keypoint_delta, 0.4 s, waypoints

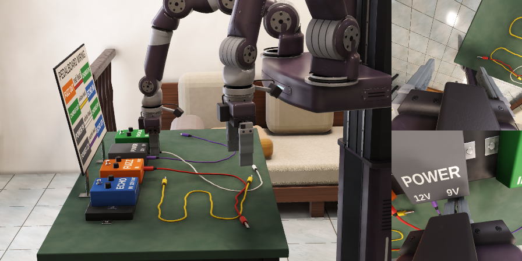R -154 654 1997, 2 100 0, 2 -1 100, 10. L 82 453 1351, 0 100 0, -20 0 98, 94. Base. Camera 703, -1 28 96, 100 3 0

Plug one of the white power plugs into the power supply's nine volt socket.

R500498500494500510493500491 L498501500501499500501499500
